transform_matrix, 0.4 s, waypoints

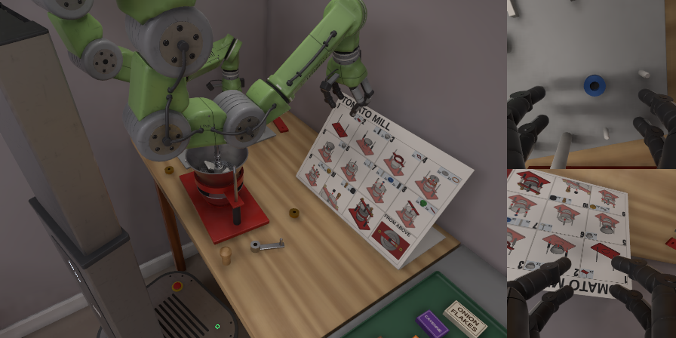R 524 -302 302, 31 0 -95, 0 100 0, 43, tips 19 -29 146, 18 30 146, -18 30 146, -18 -30 146. L 566 187 49, -1 0 -100, 50 87 0, 103, tips 18 60 147, 18 -59 147, -18 -59 147, -18 59 147. Base. Camera -246 -699 794, 55 52 -65, 69 -73 0
right matrix: -0.951 0.004 0.309 0.524 0.004 1.000 0.000 -0.302 -0.309 0.001 -0.951 0.302; gripper: 0.043; thumb: 0.019 -0.029 0.146; index: 0.018 0.030 0.146; middle: -0.018 0.030 0.146; ring: -0.018 -0.030 0.146
left matrix: -0.868 0.497 -0.005 0.566 0.497 0.868 -0.001 0.187 0.004 -0.003 -1.000 0.049; gripper: 0.103; thumb: 0.018 0.060 0.147; index: 0.018 -0.059 0.147; middle: -0.018 -0.059 0.147; ring: -0.018 0.059 0.147
base: 0.000 0.000 0.000

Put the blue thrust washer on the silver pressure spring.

right matrix: -0.951 0.004 0.310 0.524 0.004 1.000 0.000 -0.302 -0.310 0.001 -0.951 0.303; thumb: 0.019 -0.030 0.146
left matrix: -0.866 0.500 -0.003 0.568 0.500 0.866 -0.001 0.187 0.002 -0.003 -1.000 0.046; gripper: 0.077; thumb: 0.018 0.050 0.146; index: 0.018 -0.041 0.142; middle: -0.018 -0.039 0.140; ring: -0.018 0.039 0.140
